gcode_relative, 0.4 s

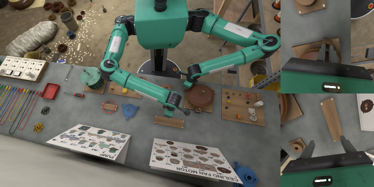R 632 46 934, 0 0 -100, 93 -36 0, 80. L 422 195 853, 0 0 -100, -83 56 0, 11. Base. Camera 864 -38 1810, -38 -11 -92, -2 99 -12

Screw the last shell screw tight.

T2 G91 G1 X3.4 Y-0.6 Z0.1 A-0.2 B-0.1 C24.3 S6.5
